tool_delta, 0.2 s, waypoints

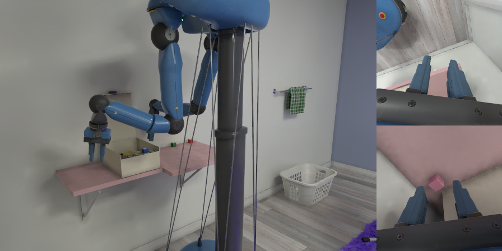R -256 445 1709, -16 99 -6, 31 0 -95, 46. L -374 345 1028, -16 98 10, -98 -15 -13, 30. Base. Camera 556, 0 21 98, 100 1 0

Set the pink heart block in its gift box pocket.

R496497507498499487503 L500500500 B500500500
